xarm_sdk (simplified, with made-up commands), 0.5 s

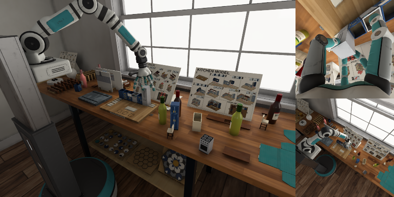R 546 -365 162, -1 -11 -99, 100 0 -1, 48, tips 0 -34 146, 89 -29 145, 19 25 146, -19 25 146, -89 -29 145. Base. Camera -323 -1030 614, 71 54 -45, 58 -81 -6
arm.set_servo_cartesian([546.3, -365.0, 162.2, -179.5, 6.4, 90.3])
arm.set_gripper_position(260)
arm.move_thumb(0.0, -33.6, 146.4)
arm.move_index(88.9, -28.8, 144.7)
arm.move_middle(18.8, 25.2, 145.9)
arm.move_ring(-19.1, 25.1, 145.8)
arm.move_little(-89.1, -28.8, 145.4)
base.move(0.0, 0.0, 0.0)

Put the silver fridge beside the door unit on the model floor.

arm.set_servo_cartesian([546.1, -365.4, 161.1, -179.5, 6.4, 90.3])
arm.set_gripper_position(285)
arm.move_thumb(0.0, -35.9, 146.7)
arm.move_index(89.7, -29.1, 144.5)
arm.move_middle(20.1, 27.4, 146.0)
arm.move_ring(-20.5, 27.3, 146.4)
arm.move_little(-88.8, -28.6, 145.5)
base.move(0.0, -0.2, 0.0)
